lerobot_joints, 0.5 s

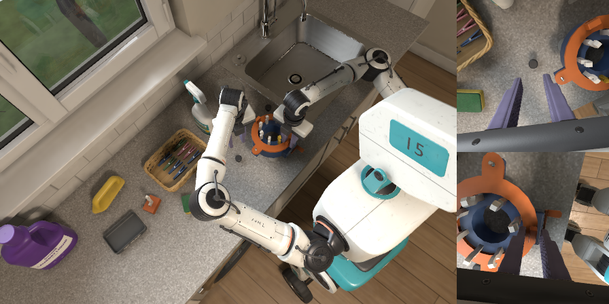R joints 98 14 -85 100 99 -96 -13, 388 1 109, 0 0 -100, -98 -18 0, 24. L joints 124 31 -113 89 -62 88 39, 484 166 172, 0 1 -100, -21 -98 -1, 35. Torso joints 377. Base. Camera 39 439 1211, 37 -20 -91, -60 -79 -8
{"right_j1.pos": 98.4, "right_j2.pos": 13.8, "right_j3.pos": -84.9, "right_j4.pos": 99.9, "right_j5.pos": 99.2, "right_j6.pos": -95.7, "right_j7.pos": -13.4, "right_grip.pos": 19, "left_j1.pos": 123.6, "left_j2.pos": 31.4, "left_j3.pos": -112.6, "left_j4.pos": 88.9, "left_j5.pos": -61.9, "left_j6.pos": 87.7, "left_j7.pos": 39.0, "left_grip.pos": 28, "t1.pos": 377.0, "forward.pos": 0.0, "left.pos": 0.0, "turn_left.pos": 0.0}

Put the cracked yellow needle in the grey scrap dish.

{"right_j1.pos": 98.1, "right_j2.pos": 13.9, "right_j3.pos": -85.1, "right_j4.pos": 100.1, "right_j5.pos": 98.8, "right_j6.pos": -95.4, "right_j7.pos": -13.3, "right_grip.pos": 0, "left_j1.pos": 123.5, "left_j2.pos": 31.3, "left_j3.pos": -112.6, "left_j4.pos": 88.9, "left_j5.pos": -61.9, "left_j6.pos": 87.7, "left_j7.pos": 39.0, "left_grip.pos": 21, "t1.pos": 377.0, "forward.pos": 0.1, "left.pos": 0.0, "turn_left.pos": 0.0}
